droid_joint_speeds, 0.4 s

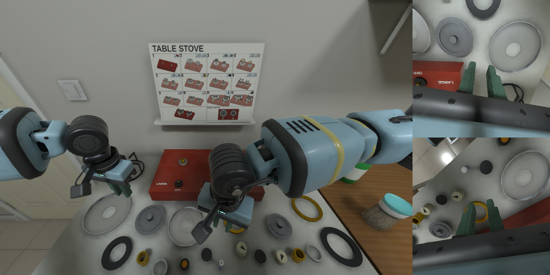R joints 137 20 -105 118 -83 76 -62, 394 -42 106, -1 0 -100, 38 92 0, 21. L joints 141 52 -110 114 97 -80 48, 478 250 121, 0 0 -100, 20 98 0, 21. Torso joints 314. Base. Head 0 36. Camera 231 0 501, 81 0 -59, 0 -100 0

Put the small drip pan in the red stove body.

[-0.26, -0.40, -0.16, -0.35, -0.24, -0.17, 0.38, 0.81, -0.27, 0.16, -0.18, 0.13, -0.36, 0.28, -0.12, 0.81, 0.002, 0.000, 0.000, 0.000, 0.00, 0.00]
